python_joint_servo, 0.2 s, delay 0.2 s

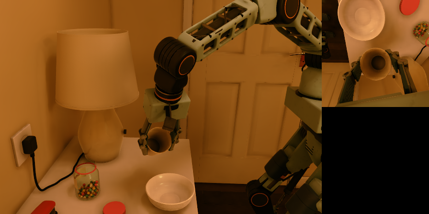R joints -35 60 5 53 -26 76 -66, 597 305 935, 14 -35 -93, 93 37 0, 66. Torso joints 366. Camera 566 958 1296, 3 -93 -35, -100 -4 1
arm.servo_j([-0.616, 1.039, 0.081, 0.919, -0.454, 1.327, -1.149])
arm.gripper.move(0.066)
torso.move(0.366)

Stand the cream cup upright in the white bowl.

arm.servo_j([-0.477, 0.916, 0.166, 1.111, -0.214, 1.176, -0.935])
arm.gripper.move(0.056)
